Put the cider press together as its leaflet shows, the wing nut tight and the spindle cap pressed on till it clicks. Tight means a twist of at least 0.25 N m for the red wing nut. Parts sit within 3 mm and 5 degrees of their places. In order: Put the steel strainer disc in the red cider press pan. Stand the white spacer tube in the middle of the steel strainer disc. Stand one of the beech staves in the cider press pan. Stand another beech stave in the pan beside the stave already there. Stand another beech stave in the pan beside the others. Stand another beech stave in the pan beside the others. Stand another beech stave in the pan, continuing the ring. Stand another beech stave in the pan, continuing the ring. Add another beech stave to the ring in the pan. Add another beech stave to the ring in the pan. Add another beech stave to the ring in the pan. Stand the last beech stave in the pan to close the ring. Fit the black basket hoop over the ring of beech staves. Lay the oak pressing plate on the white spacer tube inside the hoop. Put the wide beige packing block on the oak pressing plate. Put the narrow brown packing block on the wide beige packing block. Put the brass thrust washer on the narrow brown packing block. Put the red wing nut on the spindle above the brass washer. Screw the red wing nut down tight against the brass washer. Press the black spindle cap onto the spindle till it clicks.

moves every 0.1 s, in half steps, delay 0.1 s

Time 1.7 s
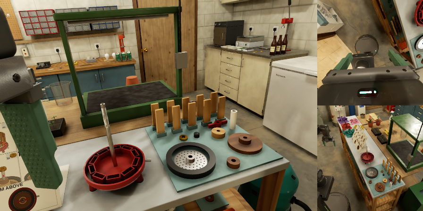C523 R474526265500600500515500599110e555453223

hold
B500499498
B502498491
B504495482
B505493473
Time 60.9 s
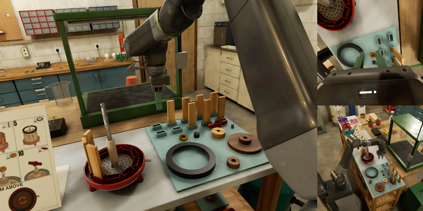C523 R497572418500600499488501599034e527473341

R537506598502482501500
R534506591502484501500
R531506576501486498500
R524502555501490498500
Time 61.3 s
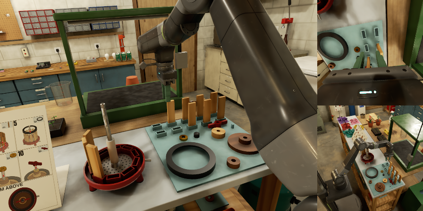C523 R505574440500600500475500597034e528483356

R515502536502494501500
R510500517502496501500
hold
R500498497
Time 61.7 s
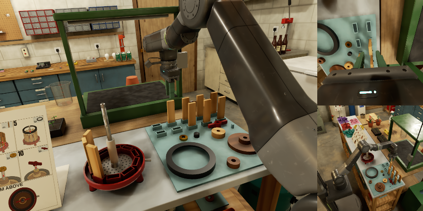C523 R508575449500600500470500595034e528489362

hold
R500506497
R500528500
R500546500
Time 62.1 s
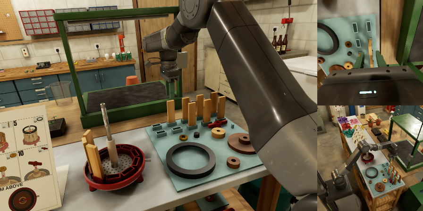C523 R508575449500600500469500595034e528489362

R500546500
R501534496
R501516496
R501502498
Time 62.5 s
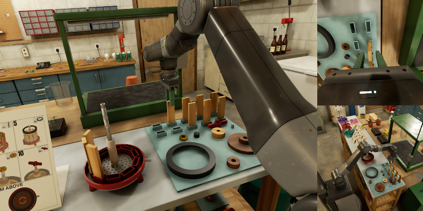C523 R508585449500600500469500595034e527492364

R501498498500500500466
R501498498
hold
hold
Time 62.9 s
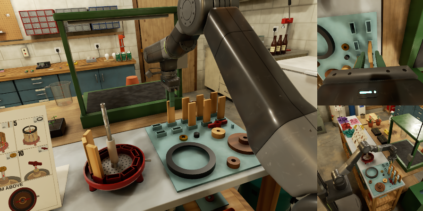C523 R508585449500600500469500595019e527492365

hold
R501476498
R501448498
R494426491
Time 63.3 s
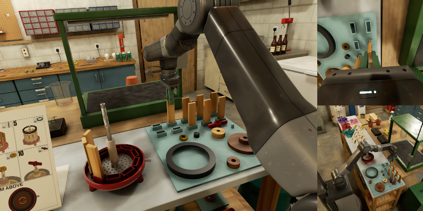C523 R508582449500600500469500595011e527492364

R485422484500496500500
R464438465500490500500
R444466445500486500500
R427486430500484500500
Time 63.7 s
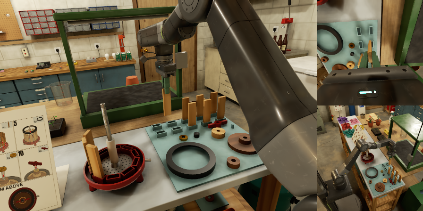C523 R502568444500600500465500594011e527486358

R422492424500482500500
R419496422500480500500
R419498422499480502500
R419496424499480502500
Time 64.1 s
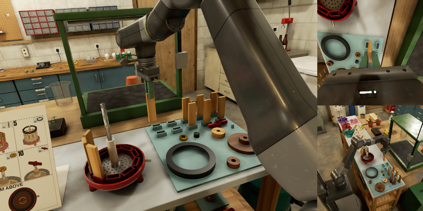C523 R485567427500600500452500588011e521480348

R419496424500480500500
R420496423500482500500
R420496423500482500500
R422498424499480502500
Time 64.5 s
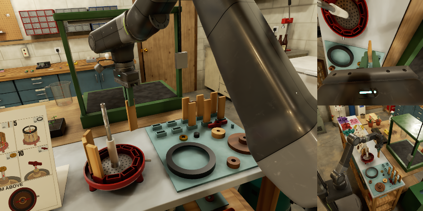C523 R467566411500600500440500580011e515477338

R422500424499480502500
R428504426500484500500
R436510429500490500500
R452514441499494502500
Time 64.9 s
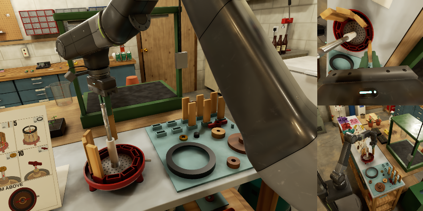C523 R450567395501600500430500571011e508476330

R470514457
R488510476
R497502490
hold
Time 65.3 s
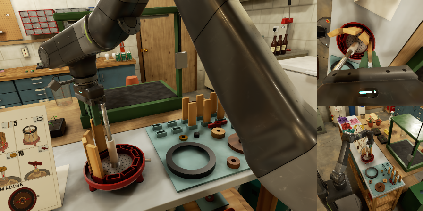C523 R444570387500600500429500570011e504477326

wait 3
R504498498
R506498499
hold
hold
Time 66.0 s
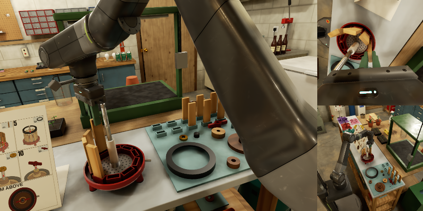C523 R444570387500600500429500570011e505477326

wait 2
R504502498
R504506498
R501508498
R501510498
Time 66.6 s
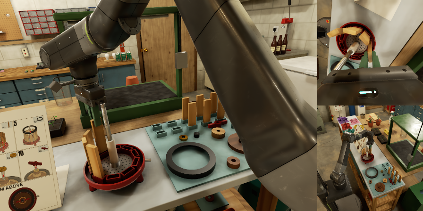C523 R444571387500600500429500570011e505477326

R504510498
R504510498
R503508500
R501510498
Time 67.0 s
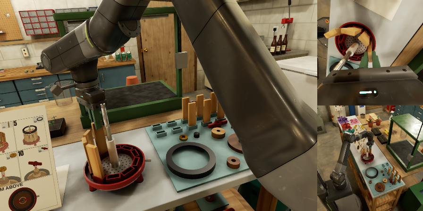C523 R444574387500600500429500570011e504477327

R501510498
R504508498
R504508498
R503508500
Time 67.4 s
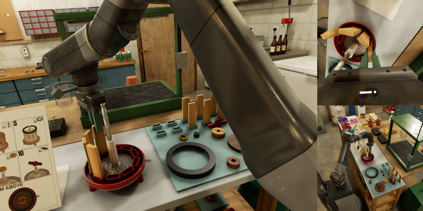C523 R444576387500600500429500570011e503478327

R501506498
hold
hold
R503498500
hold
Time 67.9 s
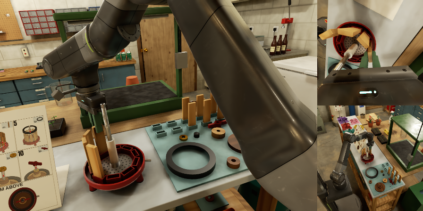C523 R444577387500600500429500570011e503479328

hold
hold
R501498498500500500515
hold
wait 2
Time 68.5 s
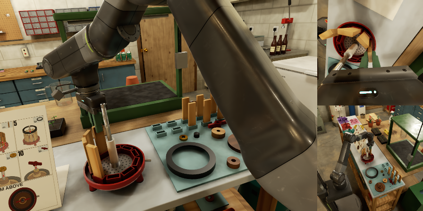C523 R444577387500600500429501570011e503479328

hold
hold
R504496498
R506476499
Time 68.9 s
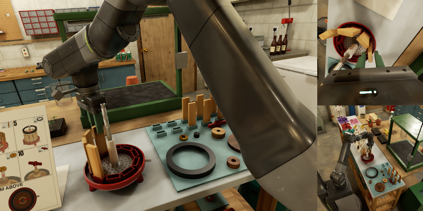C523 R444577387500600500429500570026e503479328

R509452502
R528440513502504501500
R550444527500508500500
R571456538500510500500
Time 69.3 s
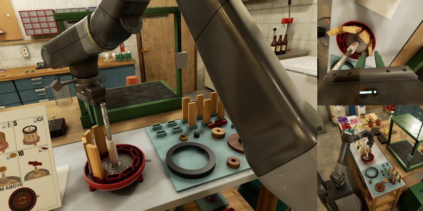C523 R446569389500600500429500571026e506476326

R584470548500512500500
R592482551500514500500
R593492552500516500500
R593500552501516498500
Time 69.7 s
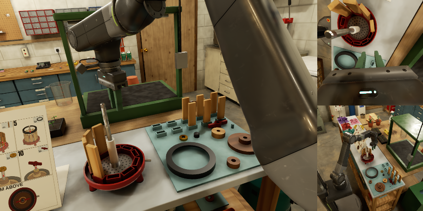C523 R463562399500600500436500577026e516472329

R593506552501514498508
R593512552500514500500
R593516552500514500500
R592518551501514498500
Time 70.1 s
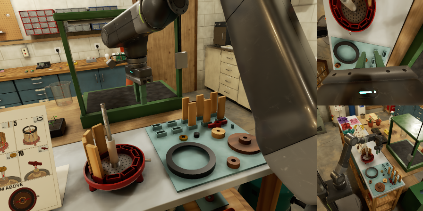C523 R483564411500600500445500584027e523471334

R592520551501514498500
R592520551500514500500
R590518553500516500500
R590518553501516498500
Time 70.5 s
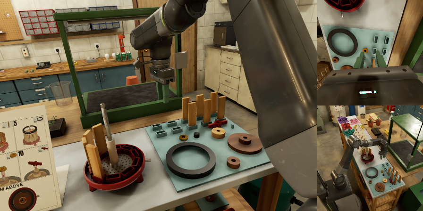C523 R503568422500600500455500589034e530472342

R590520550501514498500
R585518546500512500500
R576514542502512501500
R558510533503510500500
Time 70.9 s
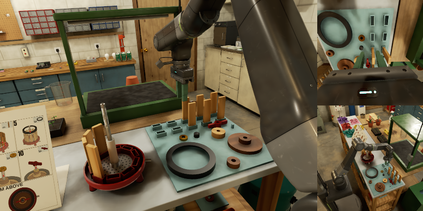C523 R522573434500600499465501594034e537476350

R539508522501506498500
R520504510
hold
hold
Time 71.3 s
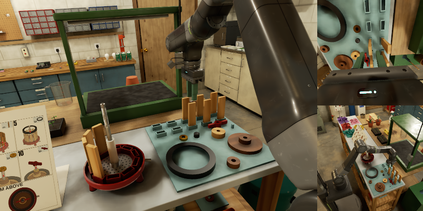C523 R531575439500600500469500595034e540478355

hold
hold
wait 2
R498498496
hold
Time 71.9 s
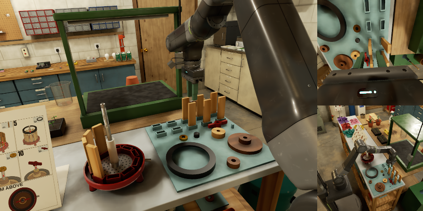C523 R531575439500600500469500595034e540478355

hold
R501500498
hold
R501510498
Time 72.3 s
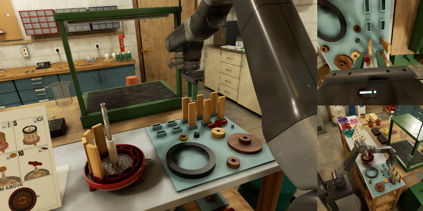C523 R531575439500600500469500595034e540478354

R501534498
R503548500
R502546501
R501530498
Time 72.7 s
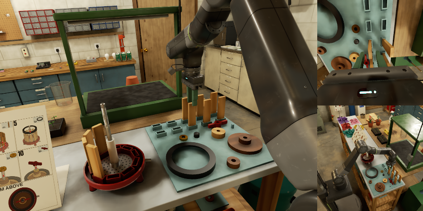C523 R531582439500600500469500595034e539480357

R501514496
R500502497
hold
R501498498500500500466
R501498498
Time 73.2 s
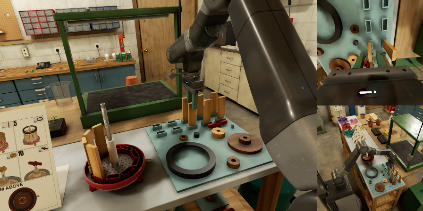C523 R531585439500600500469500595034e539482358

hold
hold
hold
hold
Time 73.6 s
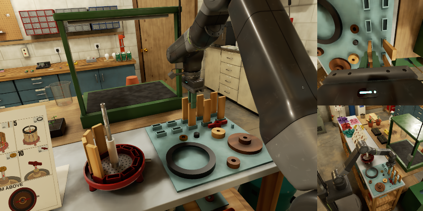C523 R531585439500600500469500595011e539482358

R500486497
R500458497
R498434493
R492422484500502500500
R478430469
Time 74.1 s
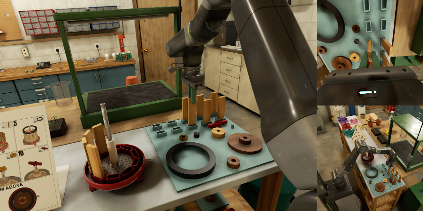C523 R531578439500600500469500595011e540479355

R459456444500502500500
R444480425500504500500
R436492415500504500500
R436494412499504502500
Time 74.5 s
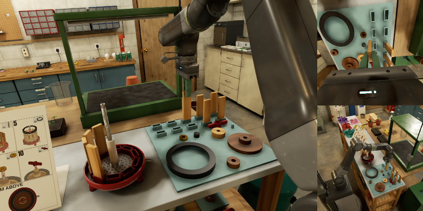C523 R523568428500600500471500596011e538471344

R434496411499504502500
R434498411500504500500
R434498411500504500500
R436496412499504502500
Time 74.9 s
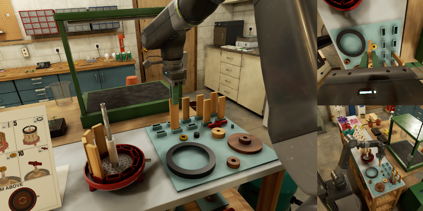C523 R508567409500600501474499597011e535465331

R436496412499504502500
R434498411499504502500
R434498411500504500500
R436496412498504499500
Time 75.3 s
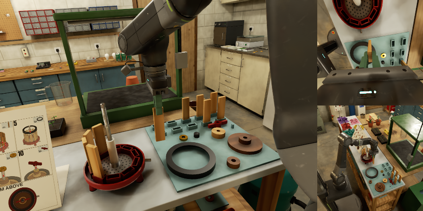C523 R494567390500600501477499597011e533461320

R436496412497504500500
R436498412499504502500
R436498412499504502500
R432502421499504502500
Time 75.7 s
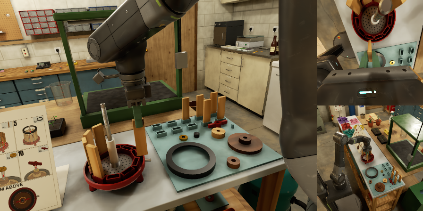C523 R479566371500600500481500598011e531460311

R428510439499504502500
R434516461
R449516482
R466510495
